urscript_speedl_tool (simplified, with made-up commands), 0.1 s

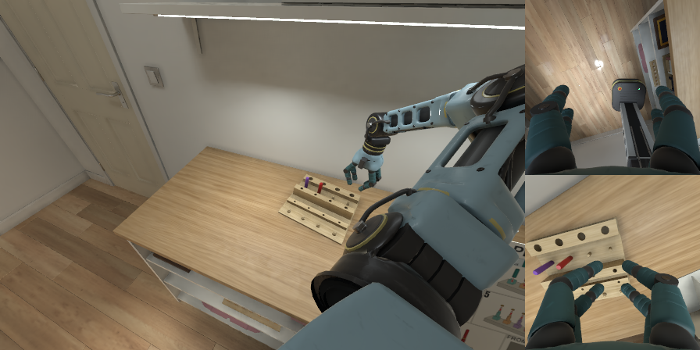R 336 485 512, 0 100 0, 68 0 -73, 25, tips 18 -20 131, 19 21 131, -19 20 131, -19 -20 131. L -476 293 80, 0 100 0, 70 0 72, 112, tips 19 66 131, 19 -66 131, -19 -66 131, -19 66 131. Base. Head -46 41. Camera 634, 0 66 75, 100 0 0

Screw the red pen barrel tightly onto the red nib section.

right: speedl(in_tool([0.013, -0.112, 0.032, 0.00, 0.00, -1.88]), a=5)
right: rq_move(199)
right: set_thumb([0.000, 0.000, 0.000])
right: set_index([0.000, 0.000, 0.000])
right: set_middle([0.000, 0.000, 0.000])
right: set_ring([0.000, 0.000, 0.000])
left: speedl(in_tool([0.000, 0.000, 0.000, 0.00, 0.00, 0.00]), a=5)
left: rq_move(0)
left: set_thumb([0.000, 0.000, 0.000])
left: set_index([0.000, 0.000, 0.000])
left: set_middle([0.000, 0.000, 0.000])
left: set_ring([0.000, 0.000, 0.000])
set_base([0.000, 0.000, 0.00])
set_head([0.00, 0.00])
